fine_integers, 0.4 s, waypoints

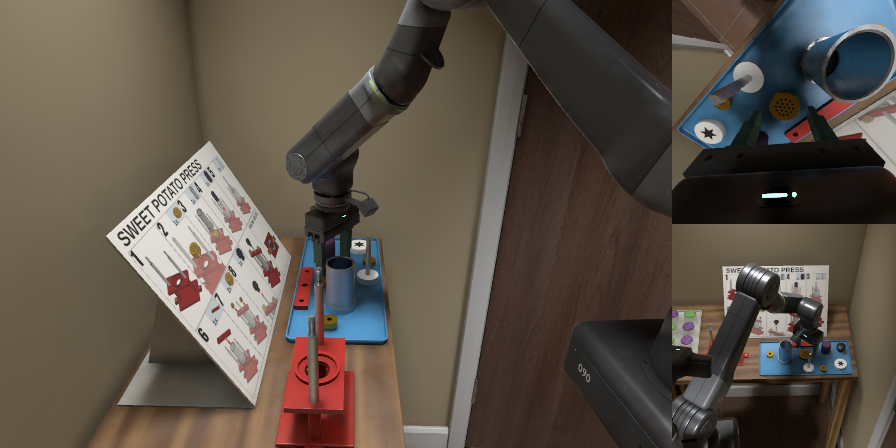R 480 -422 47, 0 0 -100, 66 75 0, 64. Base. Camera 511 359 498, -4 -90 -43, -100 5 0
47964,-42171,4697,-11055,-29364,4,6443,0,0,0

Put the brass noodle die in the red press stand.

47818,-41868,2435,-11050,-29353,-2,6443,-4,9,0
